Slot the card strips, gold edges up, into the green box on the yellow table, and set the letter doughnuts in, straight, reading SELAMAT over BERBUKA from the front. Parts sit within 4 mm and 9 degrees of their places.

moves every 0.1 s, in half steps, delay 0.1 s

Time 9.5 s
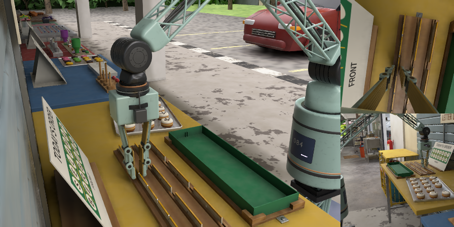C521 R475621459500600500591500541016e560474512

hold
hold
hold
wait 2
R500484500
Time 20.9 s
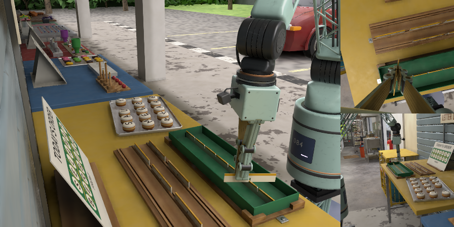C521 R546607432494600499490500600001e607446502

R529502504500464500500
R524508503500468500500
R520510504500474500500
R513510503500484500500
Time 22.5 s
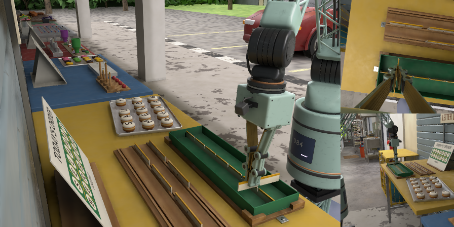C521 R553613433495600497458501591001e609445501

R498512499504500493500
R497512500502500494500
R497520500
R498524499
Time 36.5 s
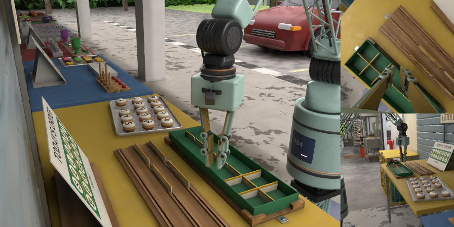C521 R530609451501600500411501546020e596446511

R468500504502462501500
R468502504500462503500
R469500505499464502500
R468502506499464502500
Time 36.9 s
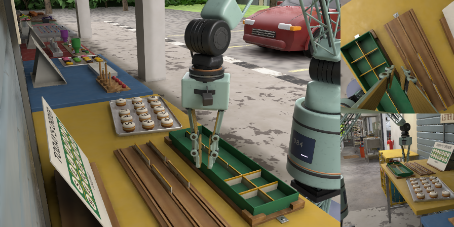C521 R523609452501600500402501518020e592449511

R466504502499462502500
R469508502502462501500
R469512505502462501500
R468514504499462502500
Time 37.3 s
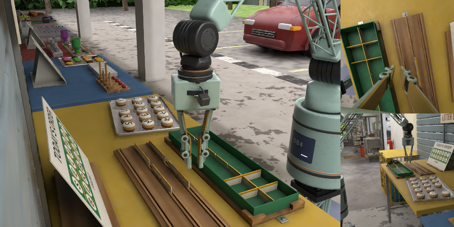C521 R516610452501600501401501489020e587452511

R469512505499464502500
R473514503499468502500
R477512502500474503500
R485508502500484503500
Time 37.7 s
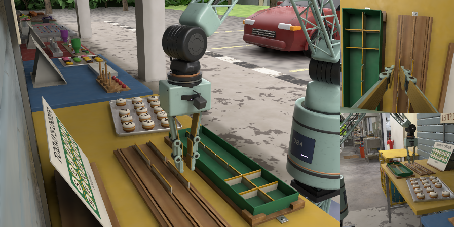C521 R509613453501600500407501463020e582455511

R494504500499492502500
R497502500
hold
hold
hold
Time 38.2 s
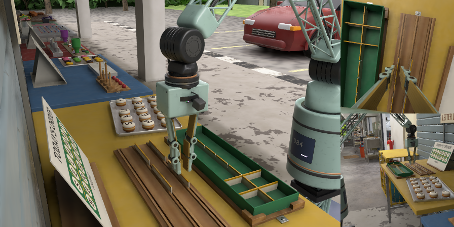C521 R508614453500600500409500458020e581456511

R500510500502502501500
R500522500
R500528500
R499526502
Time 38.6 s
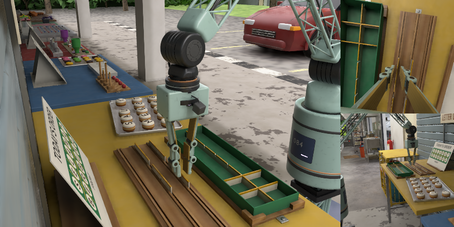C521 R508617453500600500409500459020e580457510

R500520500
R500514500
hold
R500502500
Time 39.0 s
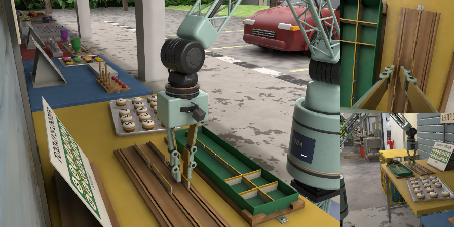C521 R508621454500600501409500459020e579459508

R500500500
R500500500500500500480
hold
hold
hold
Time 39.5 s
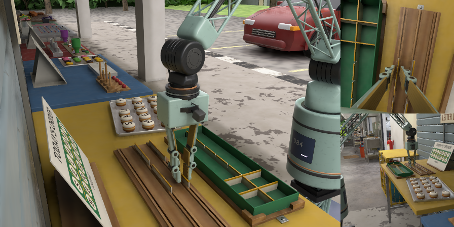C521 R508621454500600500409500459018e579459508

hold
hold
hold
hold
R500484500
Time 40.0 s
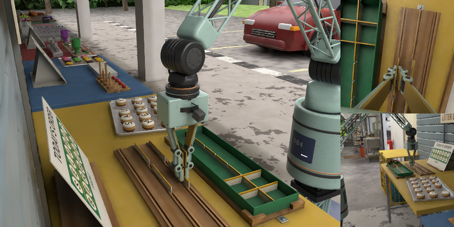C521 R508621454500600500409500459002e579459508

R500468500
R502450501500504500500
R504446501500508500500
R510454504500514497500
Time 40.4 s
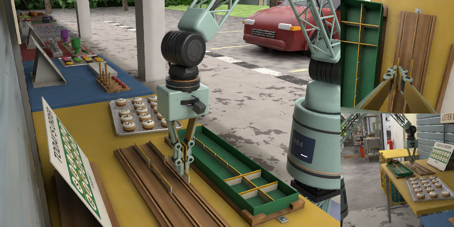C521 R508614454499600500408499460002e581456510

R518470507500524497500
R522488508500532497500
R526494510498536499500
R526500510498538499500
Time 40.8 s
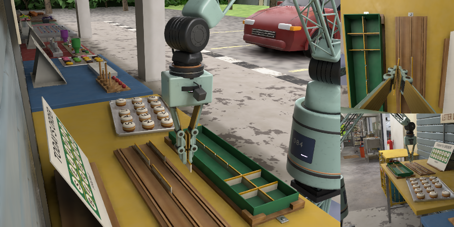C521 R511607455500600499403500476002e585452514

R529500509498538499500
R527500508498538499500
R526498510498538499500
R526500510498536499500
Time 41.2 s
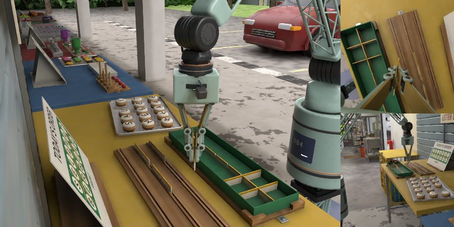C521 R517607457500600498400500506002e589448516

R527500508498538499500
R529500509500538500500
R526498510500538500500
R526500510498538499500
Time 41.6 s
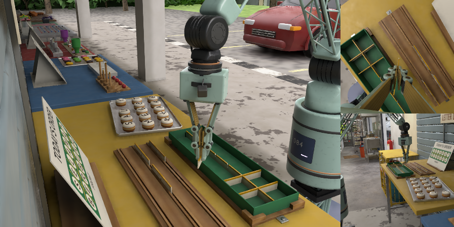C521 R523607459499600497406500534002e593444518

R526500510498538499500
R526500510500538500500
R528498511500536500500
R526500510500536500500
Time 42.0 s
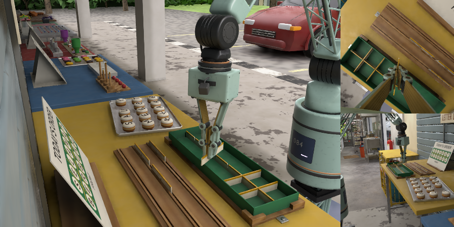C521 R529607461497600496420500560002e597441519

R528500511500538500500
R526502510500538500500
R526502510500536500500
R523506507500532500500
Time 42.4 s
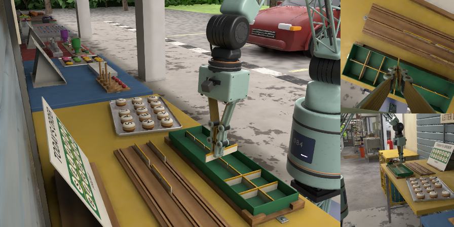C521 R535607463495600497441500581002e602439520

R519508506500526500500
R510510504500516500500
R506508502
R502506501500502500500
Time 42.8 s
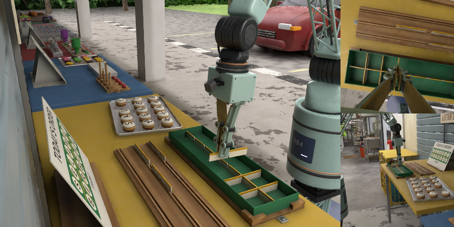C521 R539609465494600497458500591002e604438520

R502504501
R500504500
hold
hold
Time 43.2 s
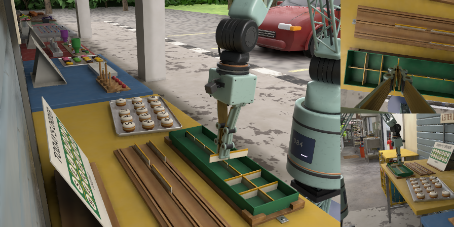C521 R539610465494600497459500591002e603438520

hold
R499508502
R499516502
R499516502498500499500
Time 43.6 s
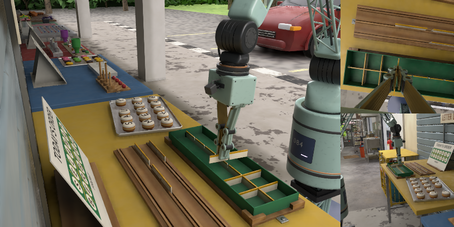C521 R539611465494600497459500591002e603438520

R502510501500500497500
R502508501502500494500
R498510499504500493500
R496512499504500493500
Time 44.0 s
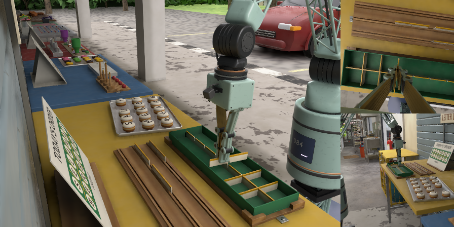C521 R539614465497600498459500591002e601440518

R496514499502500494500
R498520499
R500524500
R500524500
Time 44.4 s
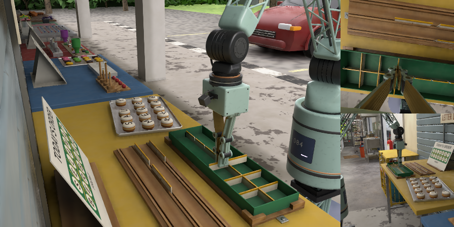C521 R538617465501600500459500591002e597443516

R500522500
R500514500
R500506500
hold
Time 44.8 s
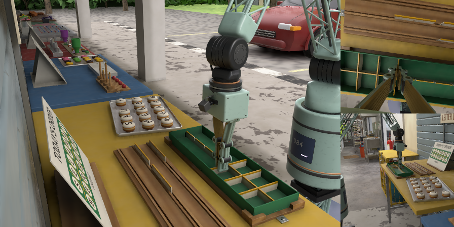C521 R538621465500600500459500591002e595445514

hold
R500504500500500500514
hold
hold
hold
